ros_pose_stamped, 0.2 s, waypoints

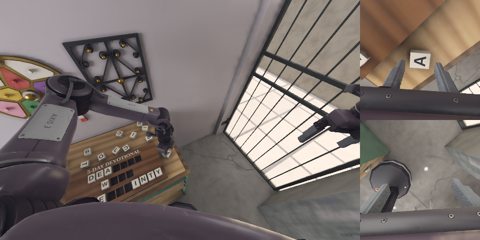R 402 -419 379, 0 0 -100, 0 -100 0, 110. L 434 136 66, 0 0 -100, 98 -20 0, 52. Base. Camera 132 10 725, 64 10 -76, 16 -99 0
right_pose: {position: {x: 0.4023, y: -0.4190, z: 0.3794}, orientation: {x: -1.000, y: 0.000, z: 0.001, w: 0.001}}
right_gripper: {position: 0.1100}
left_pose: {position: {x: 0.4335, y: 0.1361, z: 0.0655}, orientation: {x: -0.774, y: -0.633, z: 0.000, w: 0.003}}
left_gripper: {position: 0.0519}
base: {forward: 0.0000, left: 0.0000, turn_left: 0.000}

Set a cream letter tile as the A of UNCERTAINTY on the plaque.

right_pose: {position: {x: 0.4022, y: -0.4190, z: 0.3794}, orientation: {x: -1.000, y: 0.000, z: 0.001, w: 0.000}}
left_pose: {position: {x: 0.4332, y: 0.1360, z: 0.0530}, orientation: {x: -0.774, y: -0.633, z: -0.002, w: -0.003}}
